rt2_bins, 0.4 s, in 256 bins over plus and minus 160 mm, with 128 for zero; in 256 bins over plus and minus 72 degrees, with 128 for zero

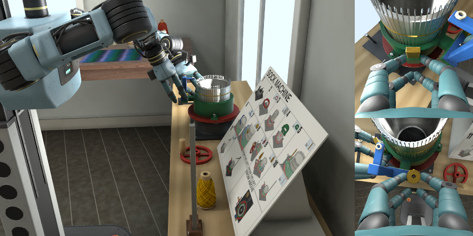R 435 91 897, 42 6 -91, 14 -99 0, 23, tips 19 -20 131, 19 19 131, -19 13 130, -19 -13 130. L 500 189 854, 39 -55 -74, -82 -57 0, 19, tips 19 17 130, 19 -19 131, -19 -4 125, -19 4 125. Base. Camera 446 -1002 1321, -2 91 -42, 100 0 -4

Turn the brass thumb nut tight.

0 134 118 128 128 128 206 184 128 125 128 128 132 128 128 132 128 128 124 128 128 128 128 128 128 128 245 128 128 128 128 128 128 128 128 128 128 128 128 128 128 128
